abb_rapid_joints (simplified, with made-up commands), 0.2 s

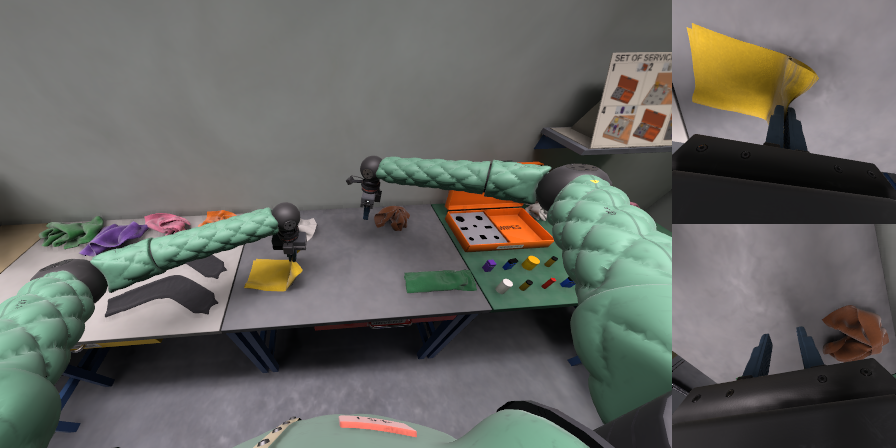R joints 80 41 -96 93 81 -78 -16, 827 -196 962, 0 0 -100, 94 -35 0, 35. L joints 57 39 -78 111 62 -92 65, 666 108 908, 1 4 -100, -7 -100 -4, 4. Torso joints 819. Base. Head -5 44. Camera 148 -8 1581, 71 -6 -70, -9 -100 0
T_ROB_R: MoveAbsJ [79.8,40.7,-95.9,93.1,81.2,-77.6,-16.0], v10, fine, tool0;
T_ROB_R: g_MoveTo 35.4;
T_ROB_L: MoveAbsJ [57.5,39.3,-78.1,111.4,62.0,-91.8,65.2], v10, fine, tool0;
T_ROB_L: g_MoveTo 3.8;
Set_torso [818.5];
Set_base [0.0,0.0,0.0];
Set_head [-5.0,43.9];

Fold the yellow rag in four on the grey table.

T_ROB_L: MoveAbsJ [56.8,41.9,-76.4,112.2,63.8,-89.3,63.0], v100, fine, tool0;
T_ROB_L: g_MoveTo 0.0;
